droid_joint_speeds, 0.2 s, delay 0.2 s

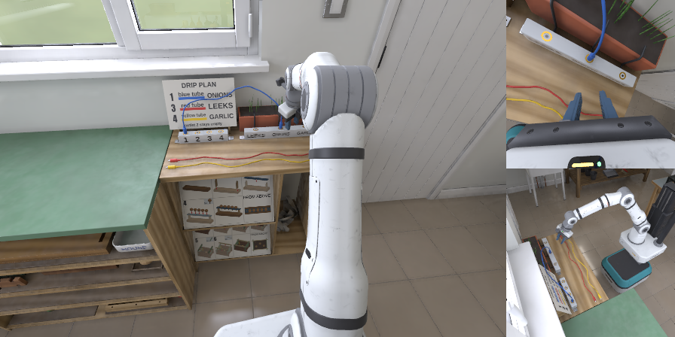R joints 13 33 78 -5 47 -35, 733 -163 114, 36 -14 -92, 38 -88 28, 33. Torso joints 307. Camera 6 134 566, 73 -14 -66, -19 -98 0

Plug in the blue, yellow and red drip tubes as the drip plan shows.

[-0.05, 0.02, -0.03, -0.46, 0.43, -0.50, 0.70, 0.000]
